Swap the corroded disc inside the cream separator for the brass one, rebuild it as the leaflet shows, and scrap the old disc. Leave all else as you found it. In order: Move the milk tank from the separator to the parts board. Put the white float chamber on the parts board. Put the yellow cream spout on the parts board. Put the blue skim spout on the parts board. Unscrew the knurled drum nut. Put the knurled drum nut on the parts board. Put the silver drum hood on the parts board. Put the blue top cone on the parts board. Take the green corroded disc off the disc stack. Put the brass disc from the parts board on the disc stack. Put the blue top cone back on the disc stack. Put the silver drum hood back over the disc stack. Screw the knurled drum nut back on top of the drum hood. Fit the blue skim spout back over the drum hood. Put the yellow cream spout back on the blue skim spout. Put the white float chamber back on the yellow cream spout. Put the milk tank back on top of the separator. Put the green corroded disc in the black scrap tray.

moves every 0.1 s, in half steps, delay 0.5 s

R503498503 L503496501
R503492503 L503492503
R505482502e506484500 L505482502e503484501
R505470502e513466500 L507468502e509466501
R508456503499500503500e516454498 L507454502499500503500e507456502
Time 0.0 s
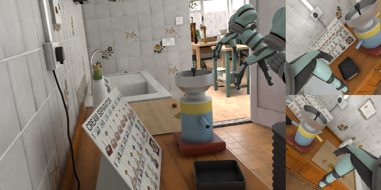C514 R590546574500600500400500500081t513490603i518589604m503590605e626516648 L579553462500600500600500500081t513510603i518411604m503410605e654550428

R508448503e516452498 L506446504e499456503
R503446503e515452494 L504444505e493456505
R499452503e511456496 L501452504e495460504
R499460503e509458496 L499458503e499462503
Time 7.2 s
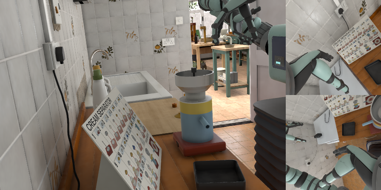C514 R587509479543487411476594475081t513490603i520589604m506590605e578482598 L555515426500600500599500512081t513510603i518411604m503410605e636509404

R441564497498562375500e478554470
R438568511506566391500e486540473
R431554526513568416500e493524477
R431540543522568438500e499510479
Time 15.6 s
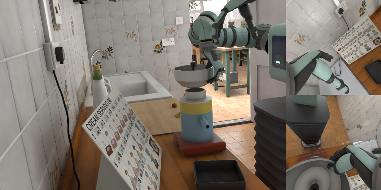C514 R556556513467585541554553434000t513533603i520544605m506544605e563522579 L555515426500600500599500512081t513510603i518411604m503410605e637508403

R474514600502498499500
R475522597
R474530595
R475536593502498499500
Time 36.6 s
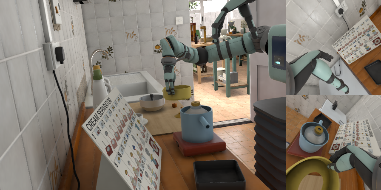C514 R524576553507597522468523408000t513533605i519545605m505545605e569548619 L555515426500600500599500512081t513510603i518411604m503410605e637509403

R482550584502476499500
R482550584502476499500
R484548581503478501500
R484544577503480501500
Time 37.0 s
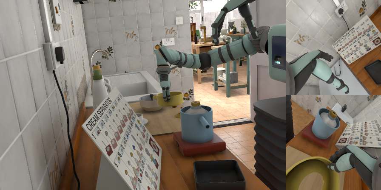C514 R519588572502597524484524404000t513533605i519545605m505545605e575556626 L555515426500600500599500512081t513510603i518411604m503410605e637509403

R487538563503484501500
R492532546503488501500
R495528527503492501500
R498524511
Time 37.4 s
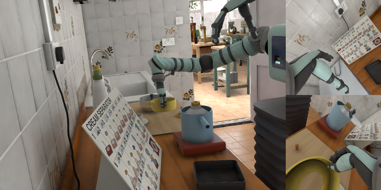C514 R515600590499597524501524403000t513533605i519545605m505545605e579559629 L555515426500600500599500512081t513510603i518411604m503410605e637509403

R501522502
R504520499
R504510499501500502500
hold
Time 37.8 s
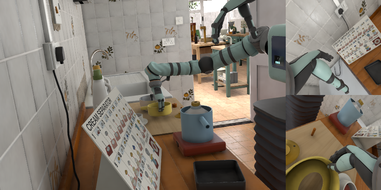C514 R512609603496597525512525404000t513533605i519545605m505545605e579561629 L555515426500600500599500512081t513510603i518411604m503410605e637509403

hold
hold
hold
hold
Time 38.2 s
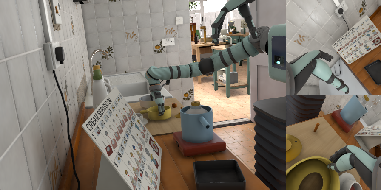C514 R512615604496597525513525404000t513534605i519545605m505545605e579563627 L555515426500600500599500512081t513510603i518411604m503410605e637509403

hold
R502496499
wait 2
R503500501t500511496i500497499m500494498
R503504501t500504499i500499500m500498499
Rt500499500i500501500m500501500
R503496501t500499500m500502500
R503492501t500498500i500502500m500502500
R502488499t500498500i500503500m500503500
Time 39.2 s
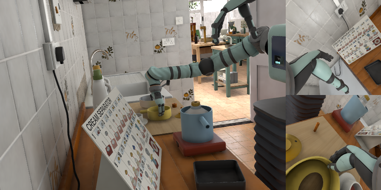C514 R512615603495597525512526404000t513534605i519545605m505545605e579563627 L555515426500600500599500512081t513510603i518411604m503410605e637509403

R502472499t500494500i500506500m500506500
R504456499t500498500i500502500m500502500
R507446485500504500500t500495499i500505500m500504499
R511442466500510500500i500502500
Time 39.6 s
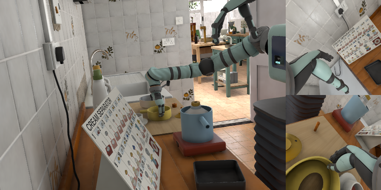C514 R512615604495597525513526404002t513532605i520546605m506546606e579564627 L555515426500600500599500512081t513510603i518411604m503410605e637509403

R515448439500518500500m500503500
R521454415499526498500t500499500
R524458405499530498500
R525458403499530498500e486496480
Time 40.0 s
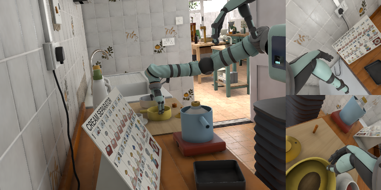C514 R512610603495597525512526404010t513528605i520551605m506551606e579562628 L555515426500600500599500512081t513510603i518411604m503410605e637509403

R523458404499528498500e481494471
R523458402499528498500e477488466
R525458403499530498500e476484464
R526458405500530500500
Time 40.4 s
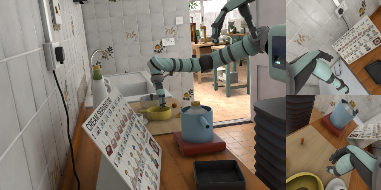C514 R515599591498596526500526404015t512525604i520553605m506553605e579559630 L555515426500600500599500512081t513510603i518411604m503410605e637509403

R525458403500530500500
R525462403499530498500
R525468401499530498500
R525472401500530500500
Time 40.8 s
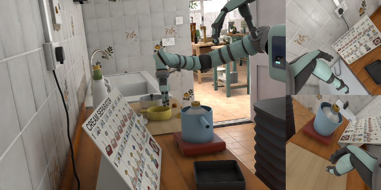C514 R519590569505596527479527406015t512526604i520553605m506553605e575557624 L555515426500600500599500512081t513510603i518411604m503410605e637509403

R525476401500530500500
R525480401499530498500e484482418
R524484410499528498500
R520488424500524500500
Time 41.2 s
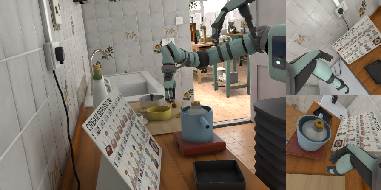C514 R525582547512596526458528414015t512526604i520553605m506553605e569551614 L555515426500600500599500512081t513510603i518411604m503410605e637509403

R516498451498516501500
R510510475498508501500
R506508493
R503500501
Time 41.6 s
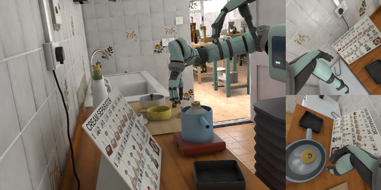C514 R530577524518596523440529426015t512526604i520553605m506553605e564546598 L555515426500600500599500512081t513510603i518411604m503410605e637509403

R501498504
hold
hold
hold
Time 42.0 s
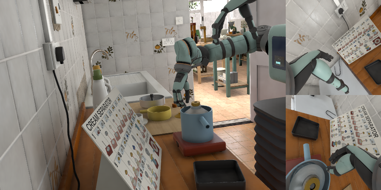C514 R533578512521595521431530434015t512526604i520553605m506553605e563543587 L555515425500600500599500512081t513510603i518411604m503410605e637509404

hold
R502496506
hold
hold
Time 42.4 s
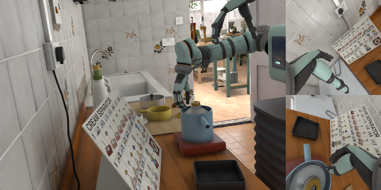C514 R533578512521596520431529434015t512526604i520553605m506553605e563544587 L555515426500600500599500512081t513510603i518411604m503410605e637509403

hold
hold
R503510501
R501524502500502500500
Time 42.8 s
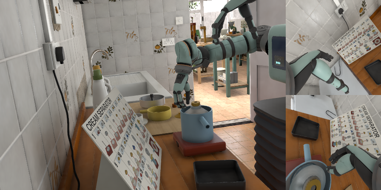C514 R533578512521596520431529434015t512526604i520553605m506553605e563544587 L555515426500600500599500512081t513510603i518411604m503410605e637509404

R501534504
R501536504t500502500i500498500m500497500
R503532503t500505500i500496500m500495500
R503526503m500495500
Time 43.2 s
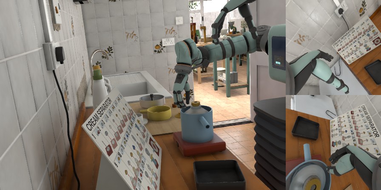C514 R533578512521596520431529434015t512526604i520553605m506553605e563544587 L555515426500600500599500512081t513510603i518411604m503410605e637509404

R503514501499500503500t500504500i500496500m500494500
Rt500504500i500496500m500494500
Rt500504500i500496500m500494500
Rt500499500i500496500
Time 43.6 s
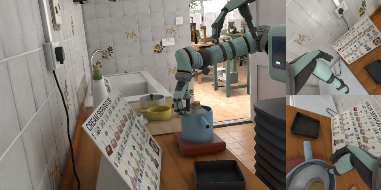C514 R533586512522596520430530435013t513526604i520552605m506552605e564548587 L555515426500600500599500512081t513510603i518411604m503410605e637509403

Ri500495500m500499499
Rt501505498i500499499m499497498
Rt501511497i499498498m499495497
R503498503t501515495i498497498m499493497
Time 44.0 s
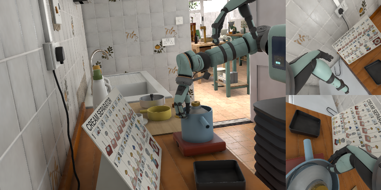C514 R533589512521596520430529434003t513530605i520547605m506545606e565550588 L555515426500600500599500512081t513510603i518411604m503410605e637509404

Ri499496498
Rm499493496
R501494504m499492496
R501480504
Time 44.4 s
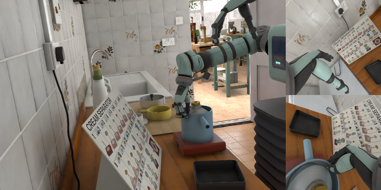C514 R533589511521596520430529434000t513530604i520543605m505543605e565550588 L555515426500600500599500512081t513510603i518411604m503410605e637509403

R503460501
R503436501
R503418501
R503408501
R503404501
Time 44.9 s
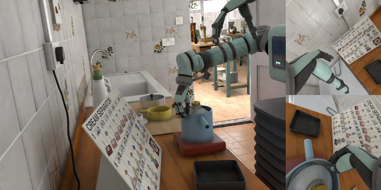C514 R533589512521596520430529434000t512532604i520544604m504543605e565551588 L555515426500600500599500512081t513510603i518411604m503410605e637509404

R501402504
R501404504t498513495e498444484
R500414506
R498428511501502497500
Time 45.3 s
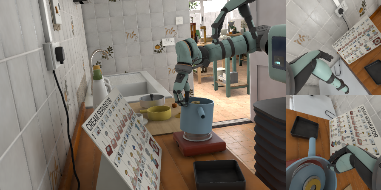C514 R533575512520596520430528434000t514532604i520544604m504543605e563543588 L555515426500600500599500512081t513510603i518411604m503410605e637509404

R490450525
R481470541500504500500
R469484565500506500500
R460496581502508499500
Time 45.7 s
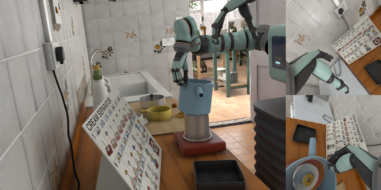C514 R533556512520596520430528434000t514531604i520544604m504543605e562531586 L555515426500600500599500512081t513510603i518411604m503410605e637509403

R455508590502508499500
R454522592501508497500
R457538585501508497500t497514495i499496499e506540545
R461552579502506499500
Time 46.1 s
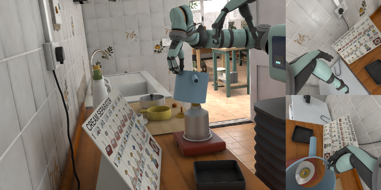C514 R529547518521596519429529436000t514531605i520544604m504543605e562524589 L555515426500600500599500512081t513510603i518411604m503410605e637509403

R463564572502506499500
R465574567502506499500
R467576566502506499500
R469576565502506499500
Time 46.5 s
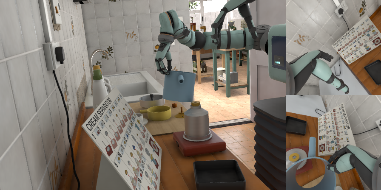C514 R519551537523596518425530441000t513531605i520544604m504543605e563527601 L555515426500600500599500512081t513510603i518411604m503410605e637509403

R469576565502506499500
R470572563502506499500
R474564555500506500500
R478554545500504500500
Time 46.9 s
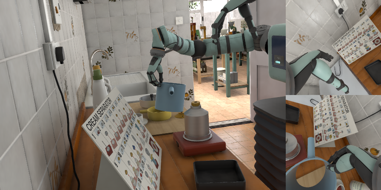C514 R510567552524595518422530445000t512531605i520543605m504544606e565537610 L555515426500600500599500512081t513510603i518411604m503410605e637508403

R489542528
R498532511
R501526504
R503520501
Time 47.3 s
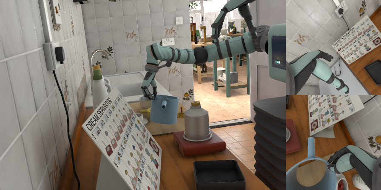C514 R503584566526595517420531448001t512530605i520543605m504544606e568547614 L555515426500600500599500512081t513510603i518411604m503410605e637508403

R502510499
hold
hold
hold
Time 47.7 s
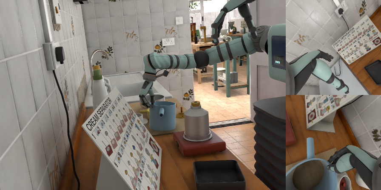C514 R501594571526595517420531449000t512532605i520543605m504543606e569552615 L555515426500600500599500512081t513510603i518411604m503410605e637508403

R503500503t499506498i499499500m500496498
R503504503t501500500i500499500m500499500
Rt500499500i500501500m500501500
R503498501t500499500i500502500m500502500
R503496501t500499500i500503500m500503500
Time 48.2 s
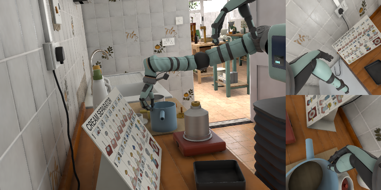C514 R500597571526595517420531449000t512532604i520544605m504543605e569553615 L555515426500600500599500512081t513510603i518411604m503410605e637508403

R503490501t500498499i500504500m500504500
R503472501t500494499i500507500m500508500
R504458500500502500500t500498500i500503500m501504500
R509456495501502502500t501494500i500507500m501508500
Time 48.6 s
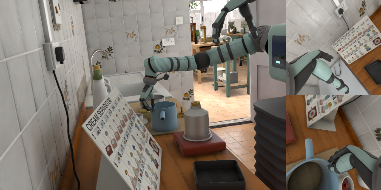C514 R501597571526595517420531449001t512530605i520544605m504543605e570554615 L555515426500600500599500512081t513510603i518411604m503410605e637508403

R515462488499502503500t501490500i500511500m501511500
R531468473498506505500t501485500i500516500m500515500
R546472457497510508500t500487500i500514500m500514500
R559472441495512510500
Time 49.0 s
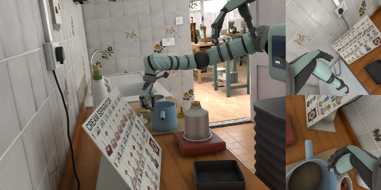C514 R501594571526595517420531449010t512527604i520549605m504549605e569552615 L555515426500600500599500512081t513510603i518411604m503410605e637508403

R568468431493514511500
R573468427492516512500
R573468427494516513500
R572468426494516513500
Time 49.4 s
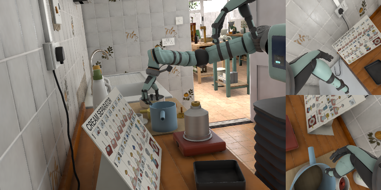C514 R505586566523596516417528452033t513516604i520562605m505562605e569550617 L555515426500600500599500512081t513510603i518411604m503410605e637508403

R572468426492516512500
R574472425492516512500e481488456
R573474427494516513500e480484446
R563480435495514510500
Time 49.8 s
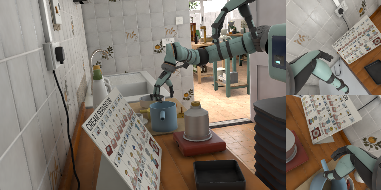C514 R519580551515598509410518461045t512511604i520568605m505569605e570549619 L555515426500600500599500512081t513510603i518411604m503410605e637508403

R552484446495512508500
R537500467496508506500
R522510485
R509508496
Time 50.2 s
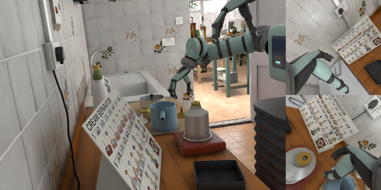C514 R535575534506600503404506472045t512510604i520568605m505569605e567546613 L555515426500600500599500512081t513510603i518411604m503410605e637509403

hold
hold
hold
R503508501
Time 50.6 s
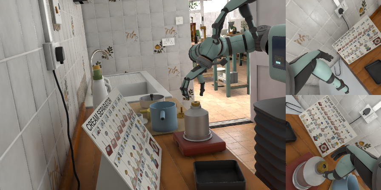C514 R544573523499600501402499479045t512510604i520568605m505569605e564542603 L555515425500600500599500512081t513510603i518411604m503410605e637509404

R501520502t500504500i500497500m500497500
R501524504t500506500i500495500m500495500
R501522504
R503512503t500505500i500496500m500495500
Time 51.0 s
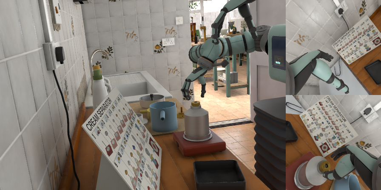C514 R544574523500600500402500479045t512510604i520568605m505569605e564543602 L555515426500600500599500512081t513510603i518411604m503410605e637509404

Rt500504500i500496500m500495500
Rt500504500i500496500m500495500
Rt500504500i500496500m501495500
Rt500499500i500496500m501495500
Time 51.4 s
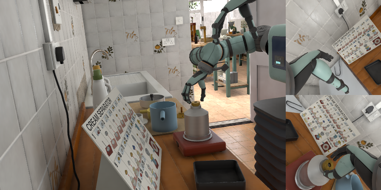C514 R544579523500600500402500479038t512514604i520565605m505565605e564546602 L555515426500600500599500512081t513510603i518411604m503410605e637509403

Rm501500500
Rt501507499i500499500m500497499
R503498501500496500500t502516496i500497499m499494497
R503498503500468500500t502521494i499493498m499491496
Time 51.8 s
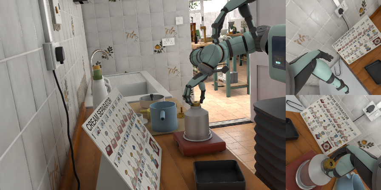C514 R544580523500600500402500479030t512518604i520560605m505560605e564547602 L555515426500600500599500512081t513510603i518411604m503410605e637509403

R501498504498438501500t502519495i499492498
R501496502498426501500i499491498m500490497
R501496502500424500500e517528534
R501496502500424500500t501518495
R503496501500428500500m500491497
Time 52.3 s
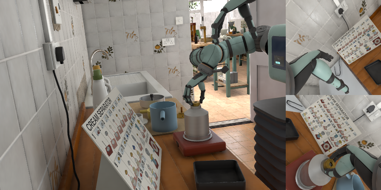C514 R544580523500600500403500478027t512519604i520558605m506558605e565547602 L555515426500600500599500512081t513510603i518411604m503410605e637509403

R503496501498454501500
hold
R503496501501498502500
hold
